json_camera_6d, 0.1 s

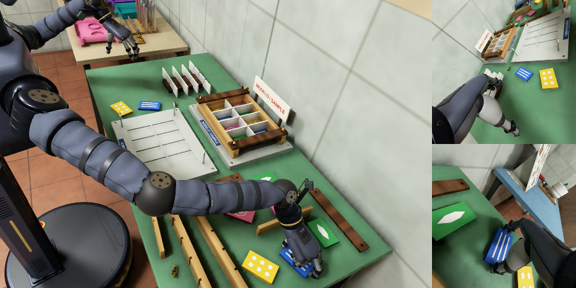R 228 315 841, -9 72 68, 66 55 -50, 82, tips 15 -1 125, 24 95 125, 6 95 125, -9 41 58, -21 41 52. L -397 -374 1267, -8 73 68, -95 -27 18, 96, tips 15 12 123, 21 -106 124, 4 -106 125, -13 -107 122, -28 -104 102. Base. Camera 801, 9 -73 -68
{"right": {"position": [0.228, 0.315, 0.841], "rotation": [0.743, -0.409, 0.530, 0.664, 0.555, -0.502], "gripper": 0.082, "thumb": [0.015, -0.001, 0.125], "index": [0.024, 0.095, 0.125], "middle": [0.006, 0.095, 0.125], "ring": [-0.009, 0.041, 0.058], "little": [-0.021, 0.041, 0.052]}, "left": {"position": [-0.397, -0.374, 1.267], "rotation": [-0.316, 0.631, -0.708, -0.945, -0.274, 0.177], "gripper": 0.096, "thumb": [0.015, 0.012, 0.123], "index": [0.021, -0.106, 0.124], "middle": [0.004, -0.106, 0.125], "ring": [-0.013, -0.107, 0.122], "little": [-0.028, -0.104, 0.102]}, "base": [0.000, 0.000, 0.000]}

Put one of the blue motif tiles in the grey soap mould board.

{"right": {"position": [0.228, 0.304, 0.833], "rotation": [0.743, -0.409, 0.530, 0.664, 0.554, -0.503], "gripper": 0.067, "thumb": [0.017, 0.042, 0.120], "index": [0.023, 0.073, 0.126], "middle": [0.006, 0.074, 0.123], "ring": [-0.010, 0.042, 0.057], "little": [-0.021, 0.042, 0.051]}, "left": {"position": [-0.397, -0.374, 1.267], "rotation": [-0.316, 0.631, -0.708, -0.945, -0.274, 0.177], "gripper": 0.096, "thumb": [0.015, 0.012, 0.123], "index": [0.021, -0.106, 0.124], "middle": [0.004, -0.106, 0.125], "ring": [-0.013, -0.107, 0.122], "little": [-0.028, -0.104, 0.102]}, "base": [0.000, 0.000, 0.000]}
